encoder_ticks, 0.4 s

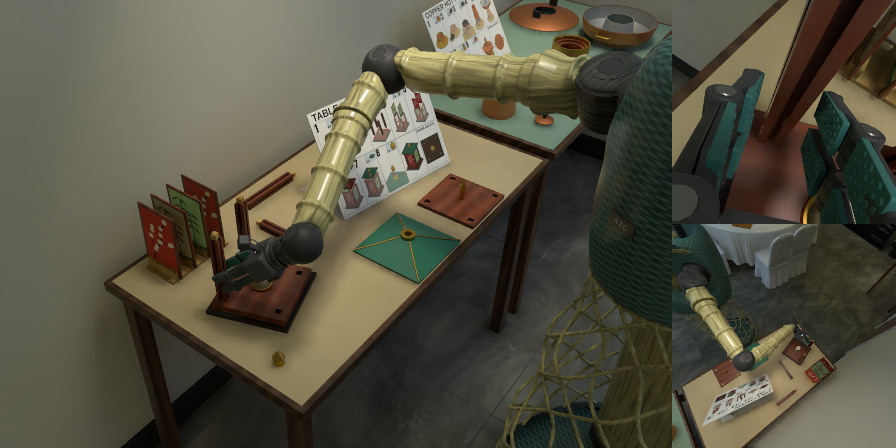R joints 71 61 82 104 19 75 106, 800 -487 112, 59 -52 -61, -66 -75 1, 40. Torso joints 735. Base. Camera 1037 708 1222, -30 -72 -63, -92 39 -1
2852,2746,2977,3230,2267,2901,3252,40,735,0,0,2048

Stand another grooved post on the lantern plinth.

2856,2762,2990,3287,2273,2945,3242,40,734,0,0,2048
